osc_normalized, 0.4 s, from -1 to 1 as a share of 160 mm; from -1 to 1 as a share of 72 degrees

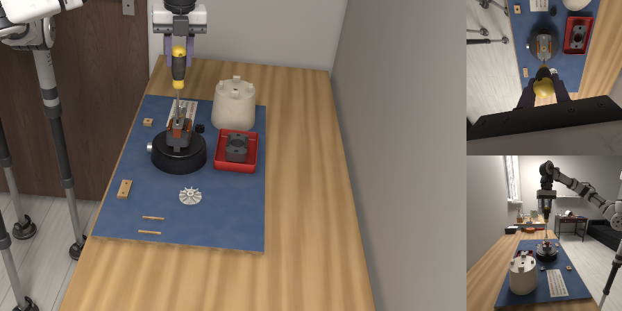R 668 -19 316, -1 0 -100, 85 53 -1, 32. Base. Camera 1122 -900 827, -26 75 -61, 92 38 8

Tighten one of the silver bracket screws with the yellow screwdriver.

[-0.006, 0.001, 0.025, 0.000, 0.000, 0.008, 0.60, 0.000, 0.000, 0.000]
